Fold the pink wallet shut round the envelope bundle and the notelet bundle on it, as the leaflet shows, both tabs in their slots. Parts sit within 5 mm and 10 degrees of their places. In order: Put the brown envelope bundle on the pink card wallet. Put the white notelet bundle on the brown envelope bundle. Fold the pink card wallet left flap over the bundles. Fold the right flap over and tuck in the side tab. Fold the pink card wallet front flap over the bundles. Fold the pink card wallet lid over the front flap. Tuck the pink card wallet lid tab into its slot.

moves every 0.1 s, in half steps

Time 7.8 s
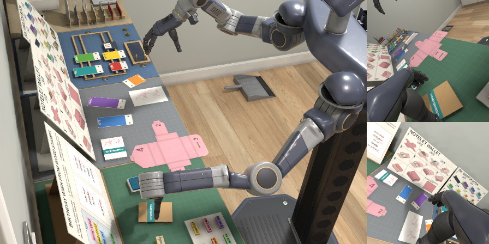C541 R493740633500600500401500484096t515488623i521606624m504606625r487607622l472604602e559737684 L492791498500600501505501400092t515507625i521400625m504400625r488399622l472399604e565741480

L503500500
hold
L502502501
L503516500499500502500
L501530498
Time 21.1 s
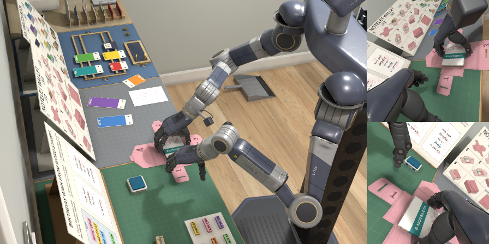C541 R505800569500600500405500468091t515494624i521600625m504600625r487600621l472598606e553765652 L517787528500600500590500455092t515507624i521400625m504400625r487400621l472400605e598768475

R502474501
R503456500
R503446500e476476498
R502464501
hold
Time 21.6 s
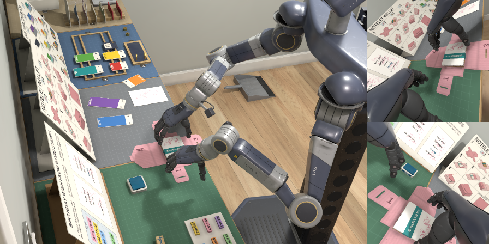C541 R505790569500600500405500468091t515494624i521600625m504600625r487600621l472598606e549761651 L517787528500600500590500455092t515507624i521400625m504400625r487400621l472400605e598768475

hold
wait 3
Li499499500m500506500r500501500
Lt500502500i497497500m500524494r500518499l501508503
Lt500504499i495496499m501547475r501548484l504535503
Lt500505499i495496499m502545458r502555459l507557483
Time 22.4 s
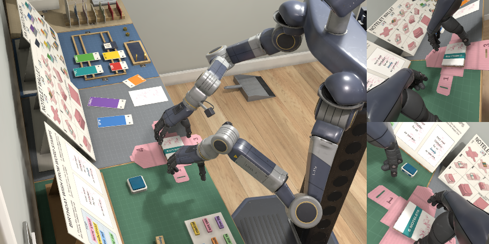C541 R505790569500600500405500468091t515494624i521600625m504600625r487600621l472598605e549761651 L517787528500600500590500455085t515508624i519398625m504418622r487412621l473406607e598768475

Lm502528459r502536449l505548458
Ll503522454
Lm500502491l500503474
Lm500500497r501500496l501500494
Ll501500498
hold
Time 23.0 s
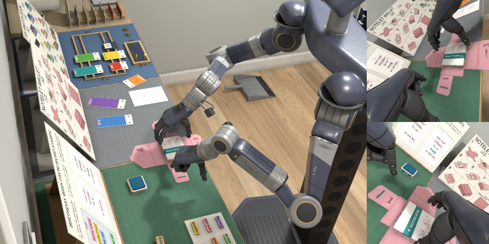C541 R505790569500600500405500468091t515494624i521600625m504600625r487600621l472599605e549761651 L517787528500600500590500455071t515512623i515397624m506456575r490460567l479462562e598768475

Rt501499500i499501500m500488499r500495501l500501500 Lr500500499
Rt501497500i497503500m500463488r500471497l501487504
Rt500495500i495505499m501449465r501447477l505456499 Ll500499499
Rt500496499m502461458r503449452l507442474
Rm502482469r504473451l505459455
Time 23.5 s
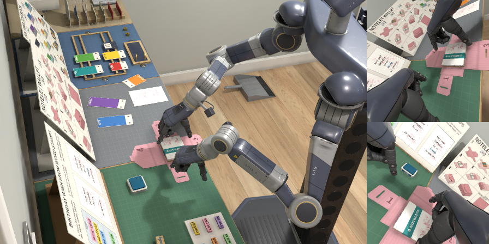C541 R505790569500600500405500468072t515489623i516605624m505548592r489546596l476553602e549761651 L517787528500600500590500455071t515512623i515397624m506456575r490460566l479461560e598768475

Rt500499500l503486459
Rt500499500m500498493
Rm500500495l501500496
Rm500500496r500500499l500500498
Rt500503501i499497501 Lt500492502i500503501
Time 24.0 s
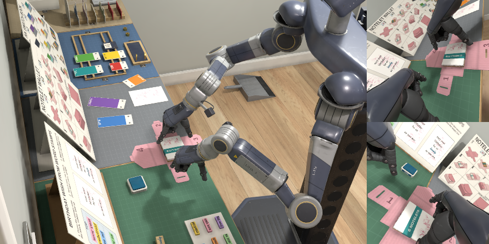C541 R505790569500600500405500468071t515488623i516605624m506543575r490540567l479538562e549761651 L517787528500600500590500455071t515512623i515397624m506456575r490460566l479461560e598768475

R498500506500490500500t500511501i499489501m500500499l500501498 L499502502502506501500t500484501i500512501
R495500512500480500500t500511501i500488501 L497504503502512501500t500485500i500512501
R493500518500474500500t500509500i500495500 L498506506500518503500t500489496i500510496
R490500518500468500500t500510501i500492501m500500499r500500499l500500499 L495508509502522504500t500491490i500509488
R489500519500466500500t500503500i500498500m500501500r499500500 L494508508503522503500t501489484i501512483
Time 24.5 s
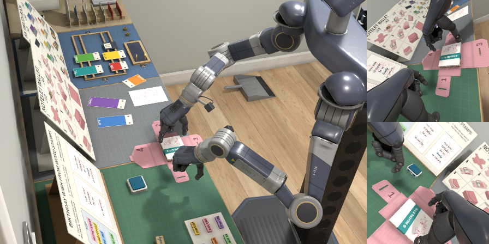C541 R503790572500600501413500450051t515502625i515592626m506543574r490540566l479539560e551760657 L515789529498600501583502444042t515492620i515414621m506456575r490460566l479461560e598768475

R489502519501466498500t500510500i500490500m500500499r500500499e503482531 L495508506503520503500t501491486i501510486
R487502518501468498500t500499499i500502499m500500501r500500501e501480527 L495508506502520504500t501489492i501510494e497492495
R486500517498468499500e501482521 L496508507502522504500t499498499i500500501e495492493
R486500517498466499500t500495500l500500501 L498508506503522503500t500490497i501508497m500500497r500500498l500500498
R486500517500466500500 L498508506503522503500t500497499i500504499m500501500r499500500l500501500
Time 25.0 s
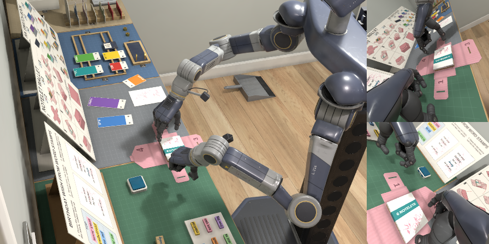C541 R499791577501600501434502425048t515504624i515590625m506544575r490540567l478539559e551755664 L513792531496600504570506428023t516479607i516427608m506456574r490460566l479461559e597766474

R486500517500468500500 L495508506505522504500r500500501
R484502516501466498500r500500499 L495508506503522503500m500500501r500500501l500500501
R484502516501466498500 L498508506503520503500t500498499i501505498m500500499r500500499l501499499
R484500513500466500500 L498508506503520503500t500499500i500499500m500499500r500499500l501500500
R484500513502466501500 L498508506504522501500i500499501r500500501
